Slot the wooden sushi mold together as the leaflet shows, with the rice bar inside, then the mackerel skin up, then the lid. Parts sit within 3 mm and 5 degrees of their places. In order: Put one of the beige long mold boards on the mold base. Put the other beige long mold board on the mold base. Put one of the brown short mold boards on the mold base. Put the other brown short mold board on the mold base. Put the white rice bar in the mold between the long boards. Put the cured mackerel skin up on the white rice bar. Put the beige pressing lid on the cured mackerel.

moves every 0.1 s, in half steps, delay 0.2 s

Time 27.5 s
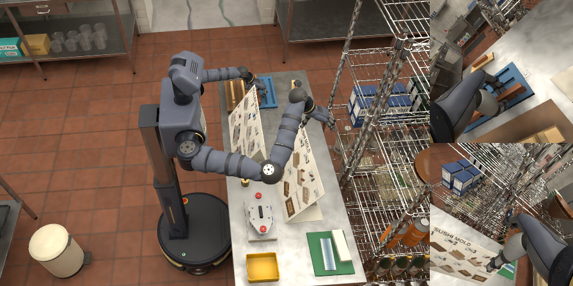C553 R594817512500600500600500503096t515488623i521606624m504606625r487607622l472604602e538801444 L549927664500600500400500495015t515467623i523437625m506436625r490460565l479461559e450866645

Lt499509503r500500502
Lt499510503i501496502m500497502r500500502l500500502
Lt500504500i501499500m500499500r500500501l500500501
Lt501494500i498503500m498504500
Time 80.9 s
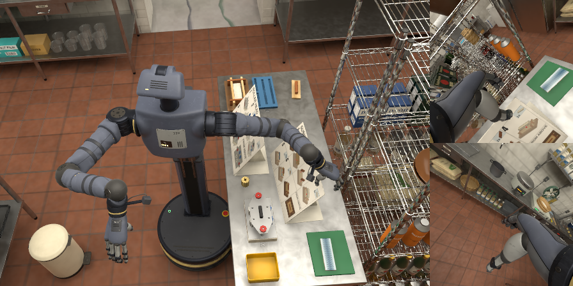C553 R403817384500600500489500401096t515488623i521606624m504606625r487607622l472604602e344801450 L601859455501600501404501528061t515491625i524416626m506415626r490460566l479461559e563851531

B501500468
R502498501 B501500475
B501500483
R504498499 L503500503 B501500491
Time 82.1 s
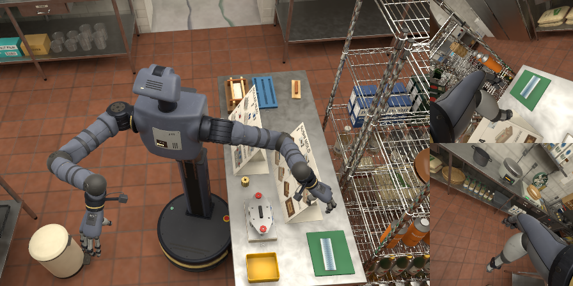C553 R386817389500600500477500403096t515488623i521606624m504606625r487607622l472604602e335801461 L591859437501600500408501539061t515491625i524416626m506415626r490460566l479461559e562851516

L506514493500496500500
L512532485500492500500
L521552475500488500500
L527568469500484500500
L531582463498482501500
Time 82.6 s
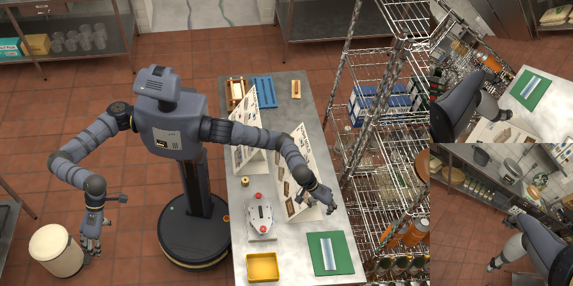C553 R386817389500600500477500403096t515488623i521606624m504606625r487607622l472604602e335801461 L593864435501600500407501536061t515491625i524416626m506415626r490460566l479461559e562852515

L534588460498480501500e500504472
L536590459500480500500e504502464
L536590459499480498500e501506455
L534590458497478499500e497510450
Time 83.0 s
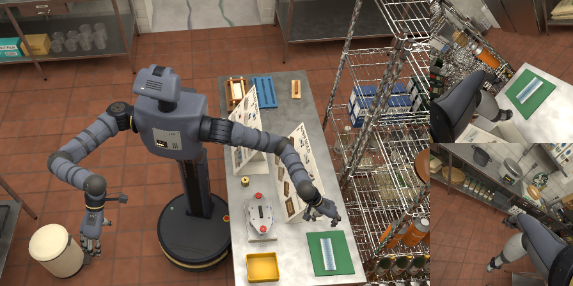C553 R386817389500600500477500403096t515488623i521606624m504606625r487607622l472604602e335801461 L600882426500600500402500522061t515491625i524416626m506415626r490460566l479461559e562853508

L534590458497480499500
L528590466497484499500
L523588475497486499500
L513586484500490500500
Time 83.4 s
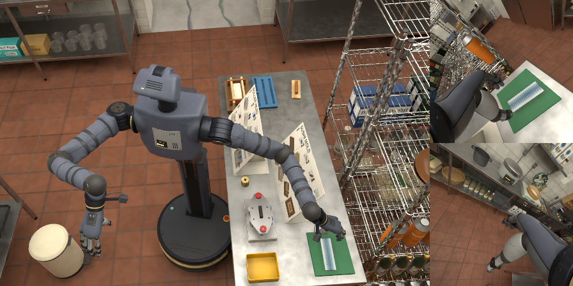C553 R386817389500600500477500403096t515488623i521606624m504606625r487607622l472604602e335801461 L608902418500600500400500508061t515491625i524416626m506415626r490460566l479461559e561856497

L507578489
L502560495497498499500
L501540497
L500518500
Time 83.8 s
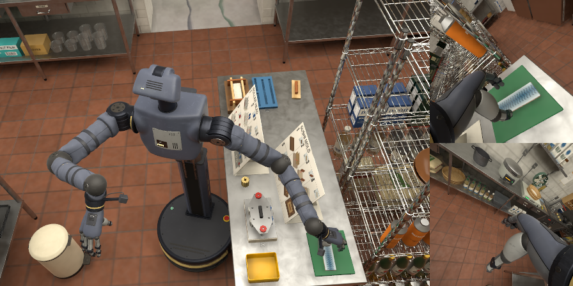C553 R386817389500600500477500403096t515488623i521606624m504606625r487607622l472604602e335801461 L611918414500600501400500502061t515491625i524416626m506415626r490460566l479461559e557860490

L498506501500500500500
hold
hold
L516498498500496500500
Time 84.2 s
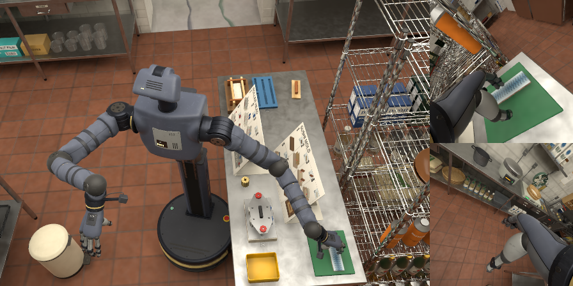C553 R386817389500600500477500403096t515488623i521606624m504606625r487607622l472604602e335801461 L611924414500600500400500501061t515491625i524416626m506415626r490460566l479461559e555862489

L535500498500492500500
L553500493500488500500
L561500492500486500500
L553498493500488500500
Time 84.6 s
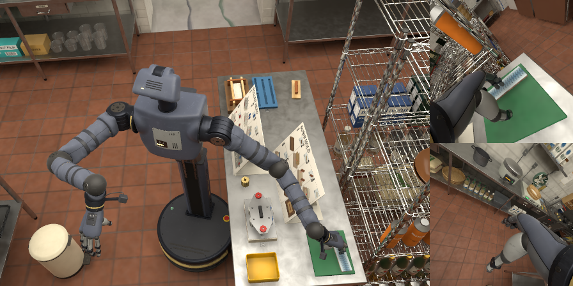C553 R386817389500600500477500403096t515488623i521606624m504606625r487607622l472604602e335801461 L615924414500600500400500498061t515491625i524416626m506415626r490460566l479461559e555861486

L535500498502492499500
L519498499
hold
hold
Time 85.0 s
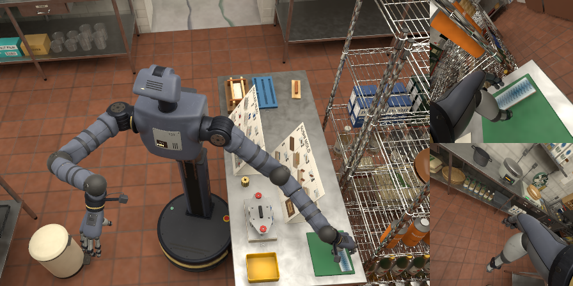C553 R386817389500600500477500403096t515488623i521606624m504606625r487607622l472604602e335801461 L626924413500600501401500489061t515491625i524416626m506415626r490460566l479461559e555856474

hold
L500518500497498499500
L498536501
L498540501500498500500
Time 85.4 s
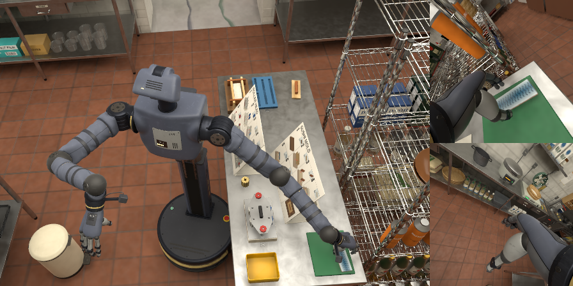C553 R386817389500600500477500403096t515488623i521606624m504606625r487607622l472604602e335801461 L626924413500600501401500489061t515491625i524416626m506415626r490460566l479461559e555856474

L500532500
L500518500
hold
hold
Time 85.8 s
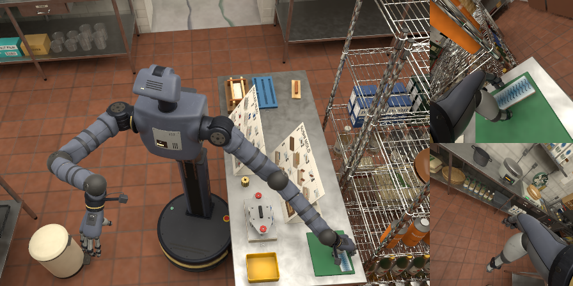C553 R386817389500600500477500403096t515488623i521606624m504606625r487607622l472604602e335801461 L626932413500600500401500488061t515491625i524416626m506416625r490460566l479461559e551856468

hold
hold
hold
Lt500496500i500504500m500505500
hold
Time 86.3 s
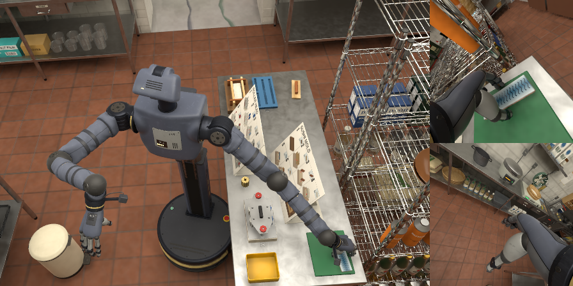C553 R386817389500600500477500403096t515488623i521606624m504606625r487607622l472604602e335801461 L626932413501600500401501488061t515491625i524416626m506416625r490460566l479461559e551856468

Li500505500m500505500
Lt500496500i500505500m500505500
L498502501i500505500m500505500
Lt500496500i500505500m500505500
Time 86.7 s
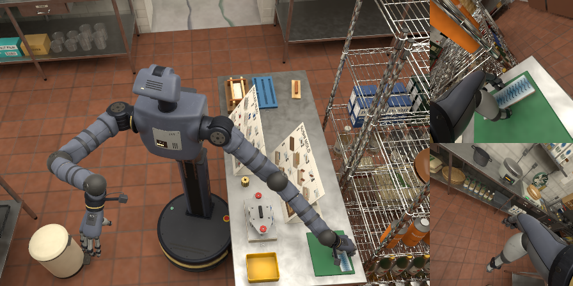C553 R386817389500600500477500403096t515488623i521606624m504606625r487607622l472604602e335801461 L626932413501600500401501488053t515488625i524420626m506420625r490460566l479461559e551856468

Lt500496500i500505500m500505500
Lt500501500i500501500m500502500
Lt500495499i500502499r500500499
Lt500490499i500504499m500503499r500500497l500500498
L500502500t501486498i499505499m500505498
Lt501488498r500500497l501500497
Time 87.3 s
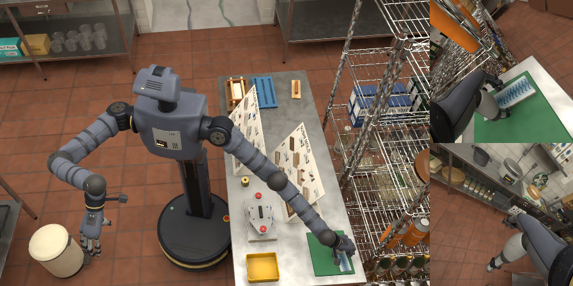C553 R386817389500600500477500403096t515488623i521606624m504606625r487607622l472604602e335801461 L626932413500600500401500488047t515487625i524425626m506425626r490460566l479461559e552856468

Lt501487498i499507499m500506498r500500497
Lm500506499r500500497l501499498
Lt501489499r500500497l500500498
hold
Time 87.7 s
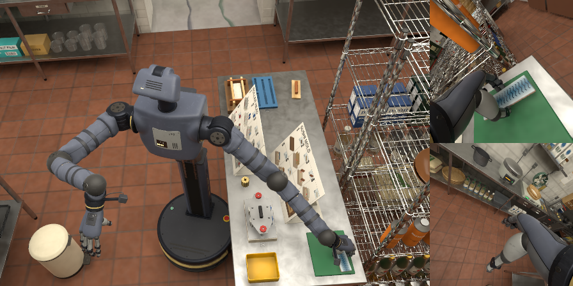C553 R386817389500600500477500403096t515488623i521606624m504606625r487607622l472604602e335801461 L626932413500600500401500488043t515484624i523426625m506426625r490460562l479461556e551856468

Lr500499497l500500498
L500492500
L500476500r500499498l500499498
L503450501497504499500
L501426502498514501500t500488498r499499498l500499498
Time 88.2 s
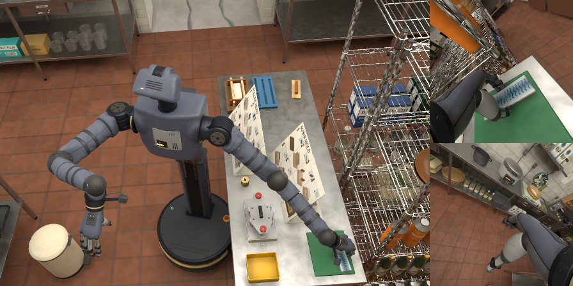C553 R386817389500600500477500403096t515488623i521606624m504606625r487607622l472604602e335801461 L626931413500600500401500488043t515484624i523426625m506426625r490459558l479460553e552857469

L501408502500524500500e542476568
L501396502500530500500
L498392501500534500500
L496390501501534502500
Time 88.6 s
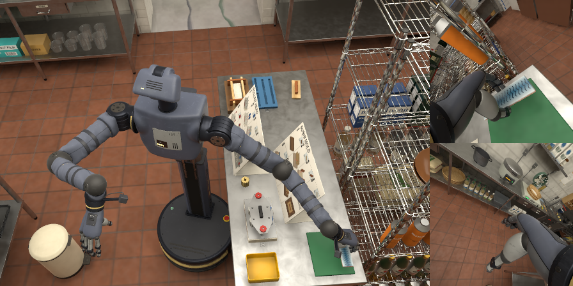C553 R386817389500600500477500403096t515488623i521606624m504606625r487607622l472604602e335801461 L627912413501600499400501503043t515484624i523426625m506426625r490458556l478459551e561853484

L491392503501534502500
L481398507500536500500
L468404512500538500500
L454414519500538500500
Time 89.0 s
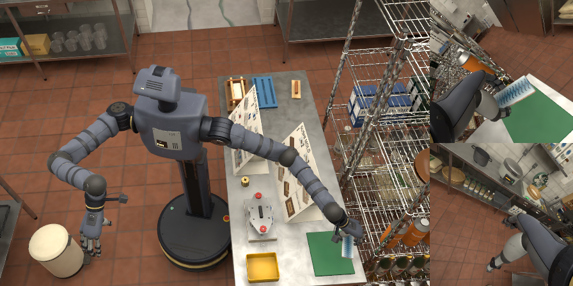C553 R386817389500600500477500403096t515488623i521606624m504606625r487607622l472604602e335801461 L624888414501600499404501529043t515484624i523426625m506426625r490458556l478459551e566846495

L439426525500536500500
L427436529501536502500
L417446530503534501500e491512546
L410454533503534501500e489512547
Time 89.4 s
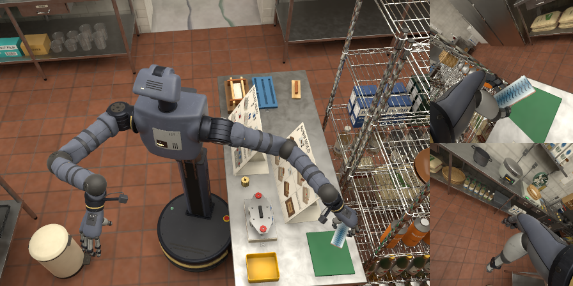C553 R386817389500600500477500403096t515488623i521606624m504606625r487607622l472604602e335801461 L611871419501600499416501555043t515484624i523426625m506426625r490458556l478459551e565848506

L412462534501532502500e487514541
L422466531501528502500e486514533
L436474523501522502500e490510521
L454482515501516502500e494506513
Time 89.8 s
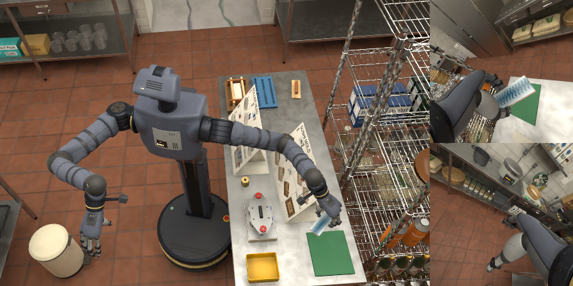C553 R386817389500600500477500403096t515488623i521606624m504606625r487607622l472604602e335801461 L593862426502600499432502573043t515484624i523426625m506426625r490458556l478459551e563851515

L474490510501510502500
L489496504
hold
L499500498501500502500t502488498i500506499r500499500l500499500
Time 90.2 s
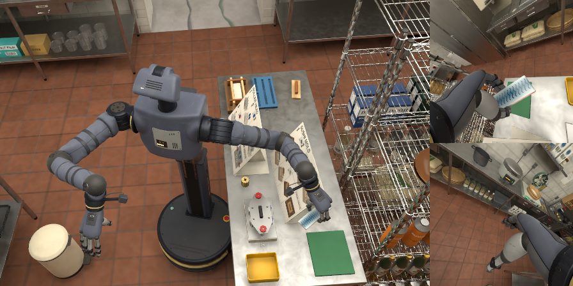C553 R386817389500600500477500403096t515488623i521606624m504606625r487607622l472604602e335801461 L586859428501600499438501579043t515484624i523426625m506426625r490458556l478459551e562852517

hold
L500500500
B500500502
B498500507
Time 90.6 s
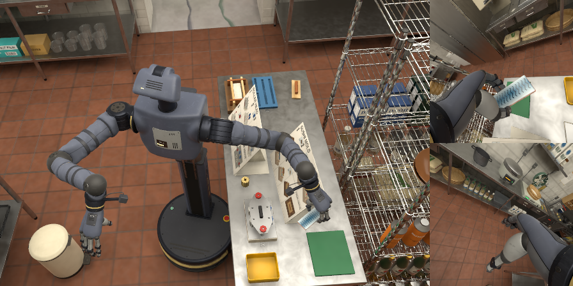C553 R386817389500600500477500403096t515488623i521606624m504606625r487607622l472604602e335801461 L586860428501600500438501579043t516484624i524426625m506426625r490457556l478458551e562852516

B496500515
B495500524
R503498503 L504498505 B493500532
R504498501 B491500539
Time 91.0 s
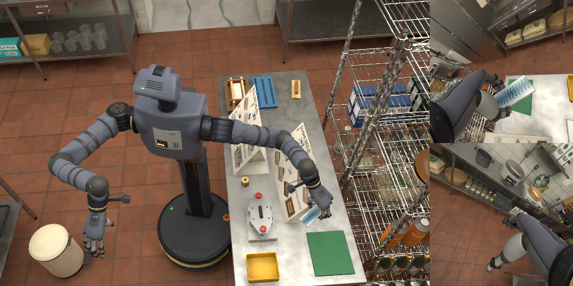C553 R392817388500600500481500402096t515488623i521606624m504606625r487607622l472604602e338801458 L591860435501600500435501576043t516484624i524426625m506426625r490457556l478458551e563852523

L501500504 B490500546
B489499553
R500500502 B487499559
B485499563
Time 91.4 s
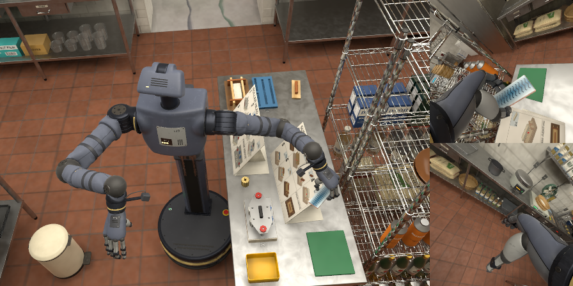C553 R413817387500600500495500400096t515488623i521606624m504606625r487607622l472604602e350801449 L603860461501600500425501566043t516484624i524426625m506426625r490457556l478458551e563852544

L501498504 B484499568
R500498504 B484499573
B483499576
L500500502 B482499579
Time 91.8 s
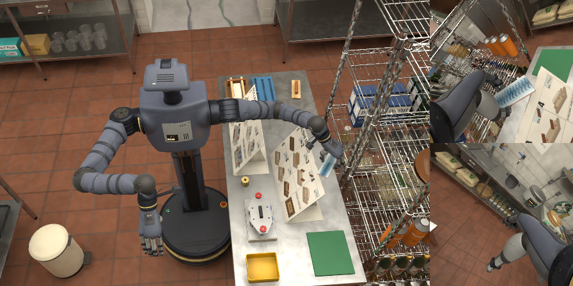C553 R445817391500600500515500401096t515488623i521606624m504606625r487607622l472604602e370801438 L615860503501600500413501550043t516484624i524426625m506426625r490457556l478458551e559852575

B482499581
Lt500488499 B482498583
B481498583
B481498582
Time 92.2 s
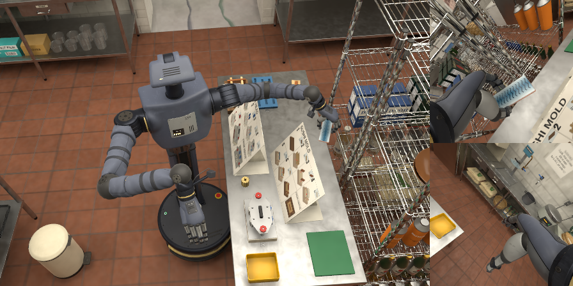C553 R480817404500600500539500408096t515488623i521606624m504606625r487607622l472604602e396801432 L618860554501600500404500527043t516484624i524426625m506426625r490457556l478458551e546852611

B482498580
R498500499 B482498579
B483499575
B484499571
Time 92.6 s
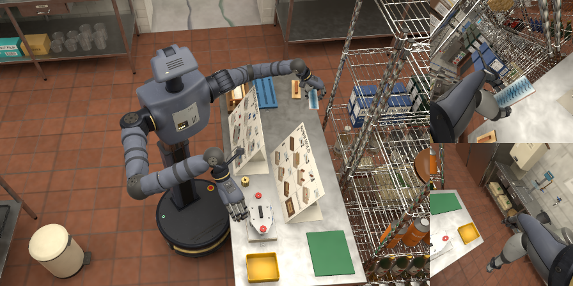C553 R511817426500600500560500420096t515488623i521606624m504606625r487607622l472604602e423801432 L608860606501600500400501502043t515484624i524426625m506426625r490457556l478458551e524852642

B485499568
R497500498 L500498497 B485499565
B487499559
B488499552
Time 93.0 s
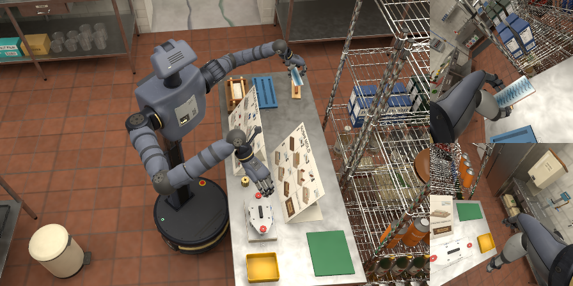C553 R533817449500600500576500435096t515488623i521606624m504606625r487607622l472604602e445801437 L590860645501600500402501481043t515484624i524426625m506426625r490457556l478458551e500852664

L499498496 B490499545
L500498494 B492499538
R499500496 B493499531
B495499523
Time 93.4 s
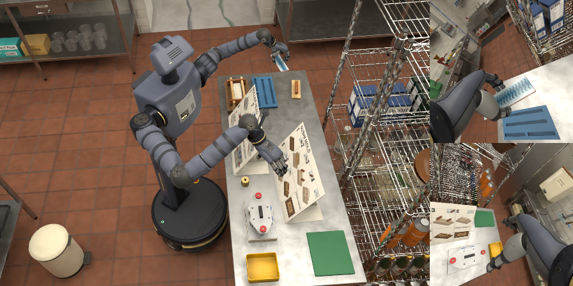C553 R544817468500600500584500446096t515488623i521606624m504606625r487607622l472604602e459801443 L573860670501600500405501468043t515484624i524426625m506426625r490457556l478458551e482852675

R498500497 B497499515
L502498496 B499499508
R499502496 B505499510
B516500523
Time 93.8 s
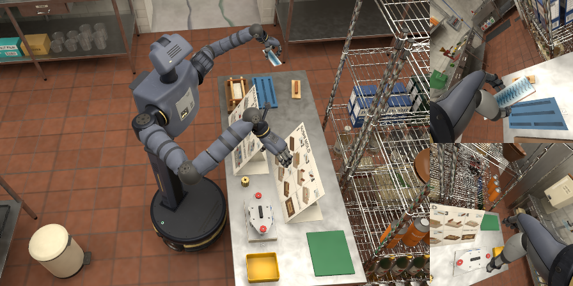C553 R547816474500600500587500450096t515488623i521606624m504606625r487607622l472604602e464801445 L566860678501600500407501463043t515484624i524426625m506426625r490457556l478458551e475852678

R506502498 L502500499 B528501541
B534501551
R516506502 B532501546
B522500533
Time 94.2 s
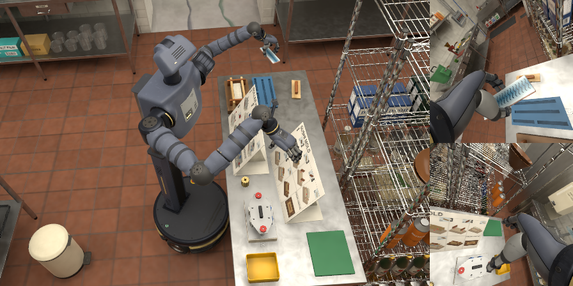C553 R564816481500600500591500459096t515488623i521606624m504606625r487607622l472604602e484801444 L564859685501600501411501454043t515484624i524426625m506426625r490457556l478458551e473852678

hold
R477490499 L484492500
hold
hold
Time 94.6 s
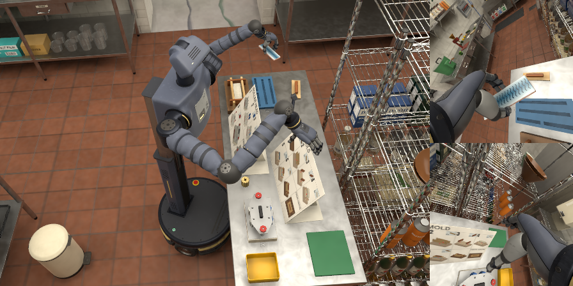C553 R577818487499600500594501465096t515488623i521606624m504606625r487607622l472604602e497801446 L564860691500600500414500449043t515484624i524426625m506426625r490457556l478458551e471852678

hold
hold
hold
hold
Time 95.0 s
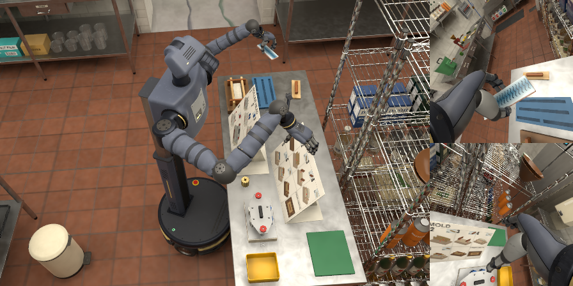C553 R575817486500600500593500464096t515488623i521606624m504606625r487607622l472604602e496801445 L563860690500600501414501449043t515484624i524426625m506426625r490457556l478458551e472852678

hold
hold
L487510493500504500500
L475524486500508500500
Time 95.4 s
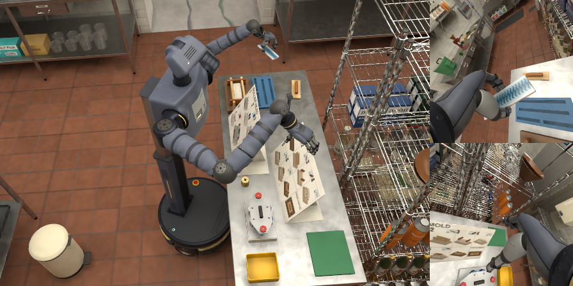C553 R574816486500600500593500464096t515488623i521606624m504606625r487607622l472604602e496801445 L562859690501600501414501449043t515484624i524426625m506426625r490457556l478458551e472852678

L454538481500514500500
L435546476500520500500
L420554472500522500500
L416558470500524500500t502488498m499506498
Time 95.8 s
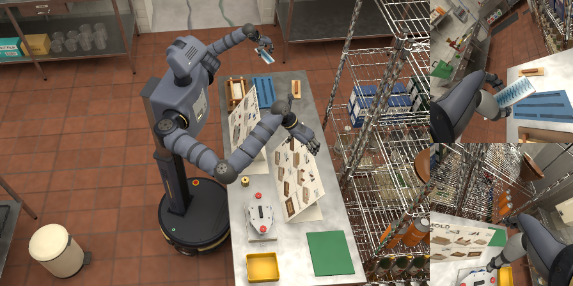C553 R575817486500600500593500464096t515488623i521606624m504606625r487607622l472604602e496801445 L555866687500600501410501456043t515484624i524426625m506426625r490457556l478458551e465856674

L417562467498524501500
L421564467498524501500
L422566469500524500500
L426568471500524500500
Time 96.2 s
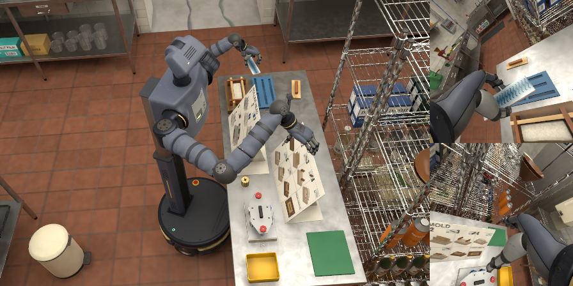C553 R574817486500600500593500464096t515488623i521606624m504606625r487607622l472604602e496801445 L535881679500600500403501475043t516484624i524426625m506427625r490457556l478458551e440864657

L434572474497520499500
L447576481497516499500
L463578486500512500500
L476574490t500488499m500505499
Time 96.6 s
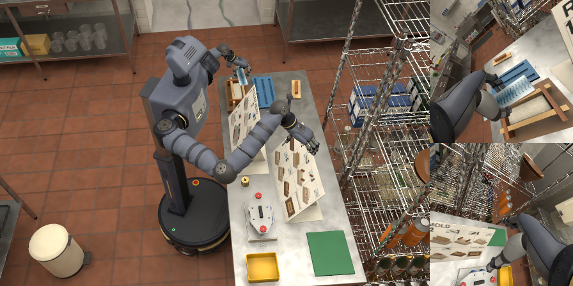C553 R574817486500600500593500464096t515488623i521606624m504606625r487607622l472604602e496801445 L521896674501600500400501490043t516484624i524426625m506427625r490457556l478458551e426864642

L488560495500504500500
L495542498
L498520501
hold
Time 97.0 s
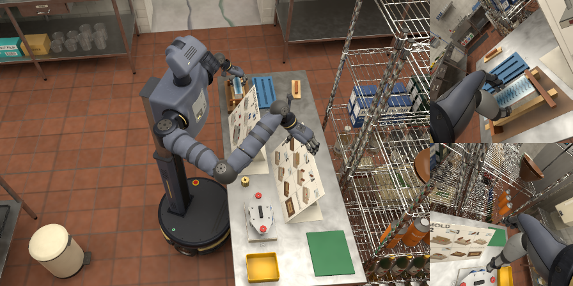C553 R574817486500600500593500464096t515488623i521606624m504606625r487607622l472604602e496801445 L517910672501600500400501494043t516484625i524426625m506426625r490457556l478458551e424866636

hold
hold
hold
L502510499501500502500
L505520497
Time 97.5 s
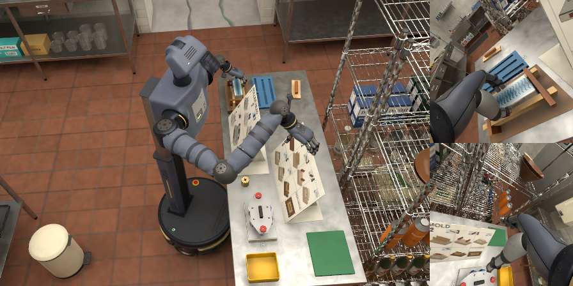C553 R574817486500600500593500464096t515488623i521606624m504606625r487607622l472604602e496801445 L517910673501600500400501494043t516484625i524426625m506426625r490457556l478458551e424866635

L505520497t499488498
L503516501500502500500
L500510500
L500502500500500500500
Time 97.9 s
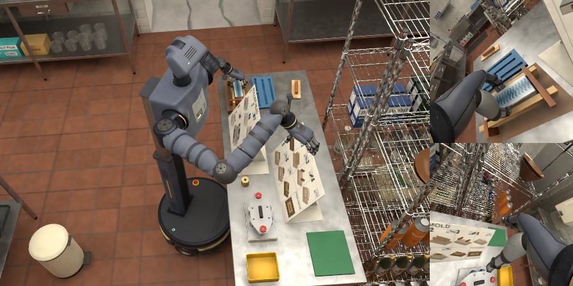C553 R574817486500600500593500464096t515488623i521606624m504606625r487607622l472604602e496801445 L518914672500600501400500494043t515484625i524426625m506426625r490457556l478458551e425867635

hold
hold
Lt501491499i499504500m500504499
Lt500497500i500501500m500502500
Lt500501500i500499500m500499500
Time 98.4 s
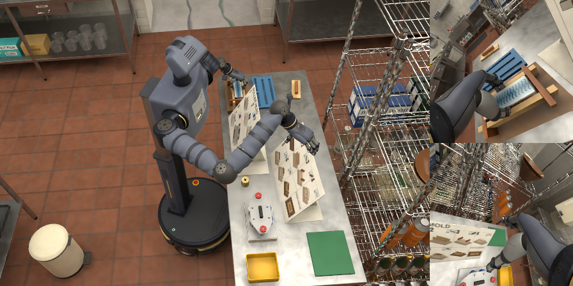C553 R574817486500600500593500464096t515488623i521606624m504606625r487607622l472604602e496801445 L518915672500600500400500495043t514484624i524426625m506426625r490457556l478458551e425867635

Lt500502500i500498500m500498500
Lt500503500i500497500m500496500
Lt500504500i500496500m500496500
Li500493500m500493500r500500503l501502502
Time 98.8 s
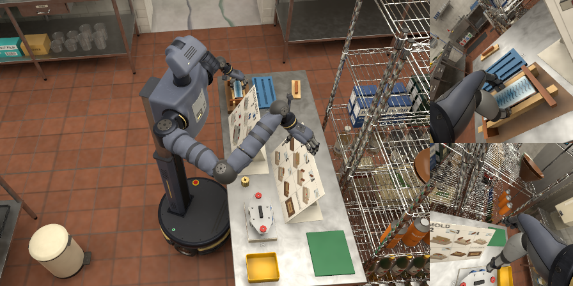C553 R574817486500600500593500464096t515488623i521606624m504606625r487607622l472604602e496801445 L518915672500600501400500495047t514487624i524425625m506424625r490457556l478458551e425867635

Lt501501500r500501504l500501503
Li500497500r500502507l501502505
hold
L500498500r500499503l500500502
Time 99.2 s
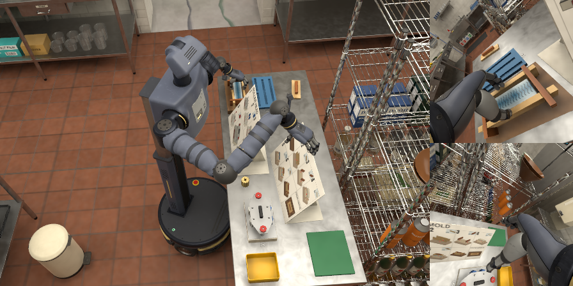C553 R574817486500600500593500464096t515488623i521606624m504606625r487607622l472604602e496801445 L518915672500600501400500495057t515490625i524418625m506417625r490459560l478460554e425867635

L507486501r500500502l500500502
L520474503r500500502
L549476508500502500500m500501500
L578484511500504500500r500501501l501500502
